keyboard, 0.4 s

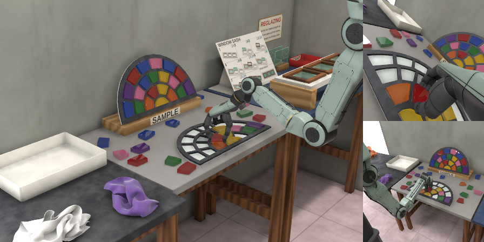R 160 891 1978, -2 100 -1, -94 -2 33, 42, tips 20 25 149, 31 87 150, 8 87 150, -14 51 67. Base. Camera 927, 0 39 92, 100 -1 0

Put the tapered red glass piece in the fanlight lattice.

> d1 r10 w1 z3 thumb 0 -5 0 index 0 4 -1 middle 0 4 0
